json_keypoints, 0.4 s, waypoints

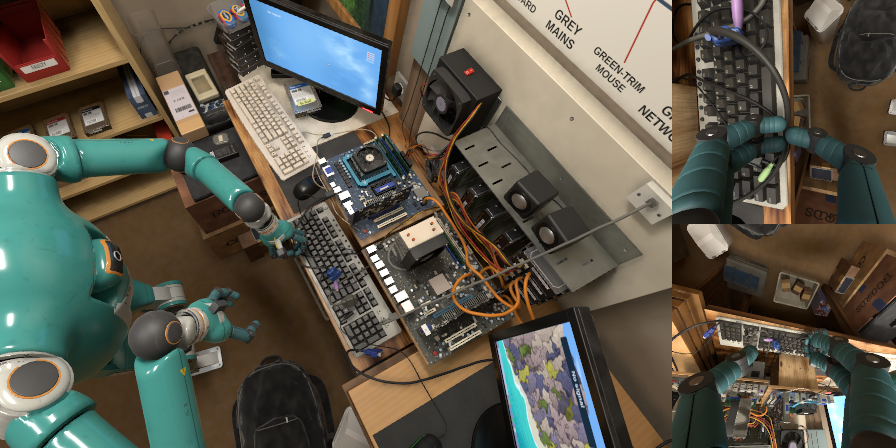R 406 -198 1009, 40 18 -90, -44 90 -1, 58, tips 0 -38 146, 12 37 147, -12 37 147. L 560 -30 802, 33 -29 -90, -94 -5 -33, 0, tips 0 10 131, 12 -6 132, -12 -6 132. Base. Camera 531 -395 1776, 16 38 -91, 94 -34 2
{"right": {"points": [358.2, -219.9, 1116.8, 423.4, -233.0, 1009.6, 389.2, -162.8, 1008.6], "thumb": [0.0, -38.0, 145.5], "index": [11.5, 37.3, 146.6], "middle": [-11.5, 37.0, 146.9]}, "left": {"points": [521.0, 4.1, 910.4, 550.8, -30.7, 799.0, 569.7, -29.6, 805.5], "thumb": [0.0, 10.2, 130.5], "index": [11.5, -6.2, 131.6], "middle": [-11.5, -5.5, 131.5]}, "base": [0.0, 0.0, 0.000]}

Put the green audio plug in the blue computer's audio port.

{"right": {"points": [358.2, -219.8, 1116.8, 423.5, -233.3, 1009.6, 389.1, -162.6, 1008.6], "thumb": [0.0, -38.2, 145.5], "index": [11.5, 37.3, 146.5], "middle": [-11.5, 37.3, 146.4]}, "left": {"points": [514.8, 11.4, 911.6, 543.6, -24.1, 800.2, 562.5, -23.6, 806.8], "thumb": [0.0, 0.4, 124.2], "index": [11.5, 0.9, 126.4], "middle": [-11.5, 3.0, 126.7]}, "base": [-0.1, 0.0, 0.000]}
